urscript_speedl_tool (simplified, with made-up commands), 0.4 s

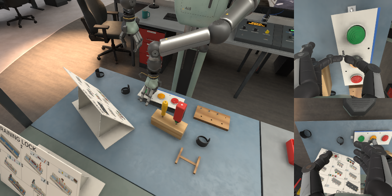R -84 442 820, 0 100 0, 92 0 -38, 56, tips 0 -38 145, 23 36 147, 0 36 147, -23 36 146. L 46 679 665, -1 100 1, 61 0 79, 3, tips 0 12 129, 23 -78 145, 0 -8 130, -23 -84 143. Base. Camera 759, 2 73 68, 100 -2 0

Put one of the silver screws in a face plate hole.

right: speedl(in_tool([0.000, 0.000, 0.000, 0.00, 0.00, 0.00]), a=5)
right: rq_move(142)
right: set_thumb([0.000, 0.000, 0.000])
right: set_index([0.000, 0.000, 0.000])
right: set_middle([0.000, 0.000, 0.000])
right: set_ring([0.000, 0.000, 0.000])
left: speedl(in_tool([-0.003, 0.002, 0.000, 0.00, 0.00, 0.00]), a=5)
left: rq_move(255)
left: set_thumb([0.000, 0.000, 0.000])
left: set_index([0.000, 0.000, 0.000])
left: set_middle([0.000, 0.000, 0.000])
left: set_ring([0.000, 0.000, 0.000])
set_base([0.000, 0.000, 0.000])
